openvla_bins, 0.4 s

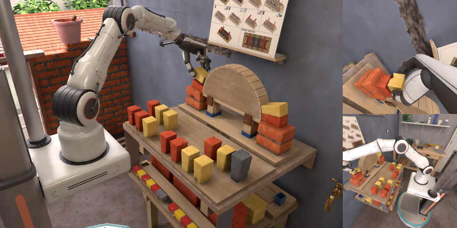R 151 -226 1471, 29 96 6, 81 -28 51, 50, tips 22 30 176, 34 101 178, 9 101 178, -15 60 79, -31 59 72. Base. Camera 709, -1 -89 -46

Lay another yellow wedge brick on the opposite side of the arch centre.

129 135 128 128 128 128 65 128 128 128 128 128 128 128 128 128 128 128 128 128 128 128 128 128 128
